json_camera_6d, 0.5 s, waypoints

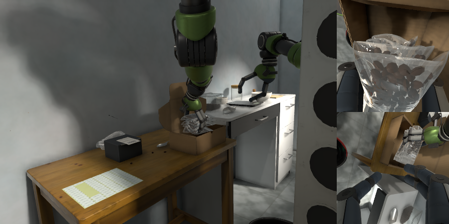R 340 -76 989, -58 76 30, -78 -62 8, 42, tips 0 -30 145, 12 29 146, -12 29 146. L 124 71 1036, 19 94 29, -72 -7 69, 27, tips 0 20 146, 12 -26 147, -12 -20 147. Base. Camera 351, -6 -98 -18
{"right": {"position": [0.340, -0.076, 0.989], "rotation": [-0.250, 0.184, -0.951, -0.777, -0.624, 0.083], "gripper": 0.042, "thumb": [0.000, -0.030, 0.145], "index": [0.012, 0.029, 0.146], "middle": [-0.012, 0.029, 0.146]}, "left": {"position": [0.124, 0.071, 1.036], "rotation": [-0.668, 0.346, -0.659, -0.718, -0.069, 0.692], "gripper": 0.027, "thumb": [0.000, 0.020, 0.146], "index": [0.012, -0.026, 0.147], "middle": [-0.012, -0.020, 0.147]}, "base": [0.000, 0.000, 0.000]}

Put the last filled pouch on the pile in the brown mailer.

{"right": {"position": [0.340, -0.076, 0.989], "rotation": [-0.249, 0.185, -0.951, -0.777, -0.624, 0.082], "gripper": 0.042, "thumb": [0.000, -0.030, 0.145], "index": [0.012, 0.028, 0.146], "middle": [-0.012, 0.028, 0.146]}, "left": {"position": [0.128, 0.136, 1.048], "rotation": [-0.667, 0.354, -0.655, -0.719, -0.075, 0.691], "gripper": 0.028, "thumb": [0.000, 0.023, 0.146], "index": [0.012, -0.028, 0.147], "middle": [-0.012, -0.023, 0.147]}, "base": [0.000, 0.000, 0.000]}
